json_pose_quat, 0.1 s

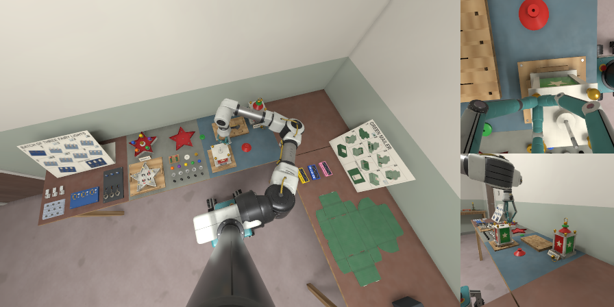R 480 -113 194, 0 -1 -100, -81 58 0, 0, tips 0 -5 199, 5 3 200, -4 3 200. Base. Camera 39 -24 1141, 35 -10 -93, -28 -96 0
{"arm": {"position": [0.480, -0.113, 0.194], "rotation": [0.001, 0.457, -0.889, 0.003], "gripper": 0.000, "thumb": [0.000, -0.005, 0.199], "index": [0.005, 0.003, 0.200], "middle": [-0.004, 0.003, 0.200]}, "base": [0.000, 0.000, 0.000]}

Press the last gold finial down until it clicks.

{"arm": {"position": [0.480, -0.113, 0.193], "rotation": [0.001, 0.457, -0.890, 0.003], "thumb": [0.000, -0.001, 0.198], "index": [-0.001, -0.001, 0.198], "middle": [0.003, -0.001, 0.198]}}
